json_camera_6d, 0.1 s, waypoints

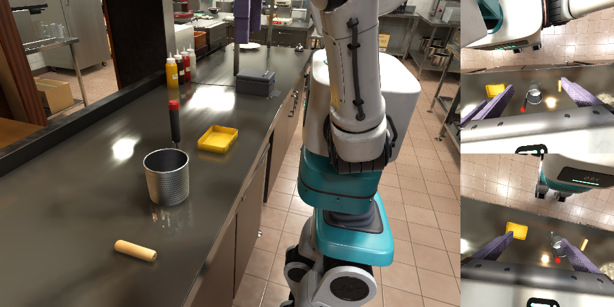R 41 -345 864, -1 85 52, -24 50 -83, 128. L 38 -246 603, -1 85 52, -24 50 -83, 128. Base. Camera 620, 2 -85 -52
{"right": {"position": [0.041, -0.345, 0.864], "rotation": [0.971, 0.136, -0.198, -0.240, 0.501, -0.831], "gripper": 0.128}, "left": {"position": [0.038, -0.246, 0.603], "rotation": [0.971, 0.136, -0.198, -0.239, 0.502, -0.831], "gripper": 0.128}, "base": [0.000, 0.000, 0.000]}

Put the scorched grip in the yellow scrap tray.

{"right": {"position": [0.044, -0.345, 0.863], "rotation": [0.971, 0.139, -0.196, -0.240, 0.502, -0.831], "gripper": 0.128}, "left": {"position": [0.040, -0.247, 0.601], "rotation": [0.971, 0.139, -0.196, -0.239, 0.502, -0.831], "gripper": 0.128}, "base": [0.016, 0.000, -0.005]}
